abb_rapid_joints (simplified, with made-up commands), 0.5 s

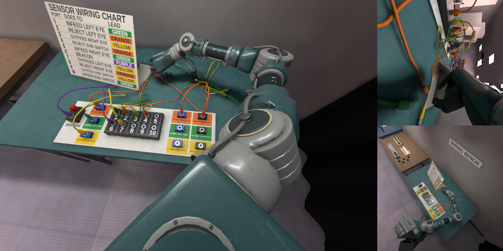R joints 44 69 -52 87 -56 39 57, 615 -313 54, 78 4 -63, -5 100 0, 12, tips 15 28 125, 15 66 125, 6 43 74, -10 40 66, -21 39 60. Torso joints 680. Base. Head -44 64. Camera 97 -49 520, 31 -30 -90, -70 -72 0
MoveAbsJ [44.3,69.2,-52.2,87.3,-56.3,39.1,56.6], v10, fine, tool0;
g_MoveTo 11.7;
Set_thumb [15.2,27.9,124.7];
Set_index [15.3,65.8,125.3];
Set_middle [6.4,43.4,73.9];
Set_ring [-9.7,39.9,66.5];
Set_little [-20.9,38.6,59.9];
Set_torso [680.2];
Set_base [0.0,0.0,0.0];
Set_head [-44.1,63.9];

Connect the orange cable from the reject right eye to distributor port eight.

MoveAbsJ [38.7,65.0,-48.8,80.0,-47.8,43.4,44.1], v80, fine, tool0;
g_MoveTo 12.0;
Set_thumb [15.4,27.6,124.6];
Set_index [15.1,65.5,125.3];
Set_middle [6.3,43.5,74.1];
Set_ring [-9.7,40.0,66.4];
Set_little [-20.7,38.6,59.9];
Set_base [0.0,0.1,0.0];
Set_head [-44.0,63.8];
